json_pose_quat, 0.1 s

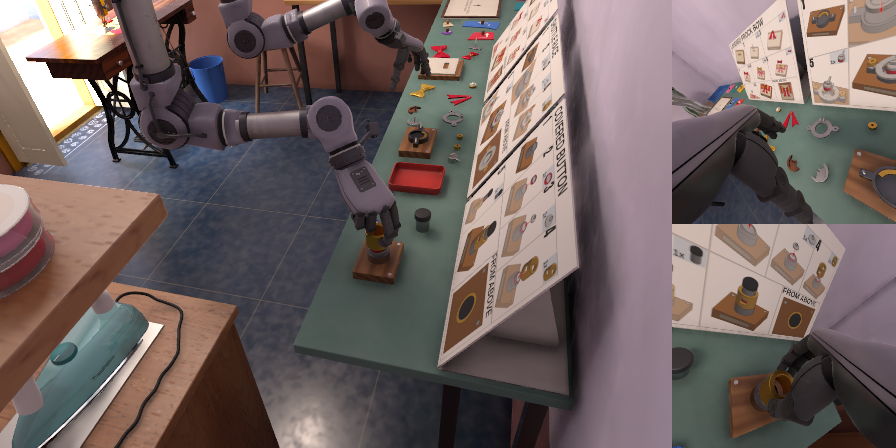R 387 -330 87, 0 0 -100, 57 -82 0, 37, tips 15 20 124, 23 71 126, 5 72 125, -12 42 56, -28 40 51. L 487 213 133, 0 0 -100, -77 -64 0, 96, tips 15 12 123, 26 -105 124, 5 -106 125, -16 -106 122, -40 -102 103. Base. Camera 390 -1017 696, -9 76 -65, 99 3 -10
{"right": {"position": [0.387, -0.330, 0.087], "rotation": [0.001, 0.954, 0.301, -0.001], "gripper": 0.037, "thumb": [0.015, 0.020, 0.124], "index": [0.023, 0.071, 0.126], "middle": [0.005, 0.072, 0.125], "ring": [-0.012, 0.042, 0.056], "little": [-0.028, 0.040, 0.051]}, "left": {"position": [0.487, 0.213, 0.133], "rotation": [0.001, -0.907, 0.422, 0.002], "gripper": 0.096, "thumb": [0.015, 0.012, 0.123], "index": [0.026, -0.105, 0.124], "middle": [0.005, -0.106, 0.125], "ring": [-0.016, -0.106, 0.122], "little": [-0.040, -0.102, 0.103]}, "base": [0.000, 0.000, 0.000]}

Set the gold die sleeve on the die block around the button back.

{"right": {"position": [0.387, -0.330, 0.077], "gripper": 0.022, "thumb": [0.016, 0.035, 0.121], "index": [0.022, 0.062, 0.123], "middle": [0.005, 0.064, 0.123], "little": [-0.027, 0.039, 0.051]}, "left": {"position": [0.487, 0.212, 0.133]}}
